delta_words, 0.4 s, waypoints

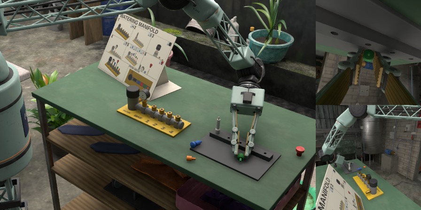R 303 941 1243, -18 53 -83, 98 0 -21, 24. Base. Camera 976, 0 52 86, 100 -1 0

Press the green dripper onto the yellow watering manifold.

R left 12 up 32 away 8 tipaway 6 ccw 2 tipright 2 close 24 B500500500
